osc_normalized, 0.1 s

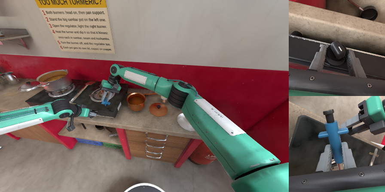R 611 248 946, -27 50 -82, -38 73 57, 20. L 565 355 847, 51 -16 -85, 17 98 -8, 41. Base. Head -1 40. Camera 140 2 1368, 76 -2 -65, -2 -100 0

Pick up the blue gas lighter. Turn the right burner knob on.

[0.000, 0.000, 0.000, 0.000, 0.000, 0.000, 1.00, 0.001, 0.002, 0.000, -0.108, 0.022, 0.000, 0.98, 0.000, 0.000, 0.000, 0.000, 0.000]
